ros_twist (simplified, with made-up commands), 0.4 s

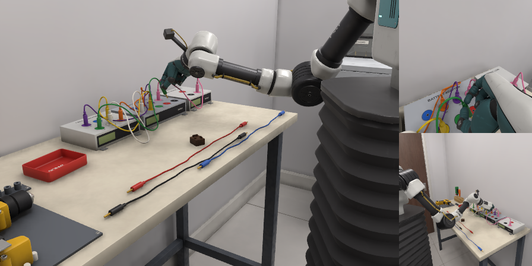R 558 -495 106, 58 1 -82, 16 -98 10, 2, tips 18 35 107, 18 57 108, 7 45 63, -11 43 56, -22 42 51. Base. Camera 377 740 390, 4 -94 -33, -100 -4 -1

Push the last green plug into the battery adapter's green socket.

twist: {linear: {x: 0.037, y: -0.008, z: -0.021}, angular: {x: 0.19, y: -0.60, z: -0.14}}
gripper: {position: 0.000}
thumb: {thumb_x: 0.000, thumb_y: 0.000, thumb_z: 0.000}
index: {index_x: 0.000, index_y: 0.000, index_z: 0.000}
middle: {middle_x: 0.000, middle_y: 0.000, middle_z: 0.000}
ring: {ring_x: 0.000, ring_y: 0.000, ring_z: 0.000}
little: {little_x: 0.000, little_y: 0.000, little_z: 0.000}
cmd_vel: {linear: {x: 0.000, y: 0.000}, angular: {z: 0.000}}
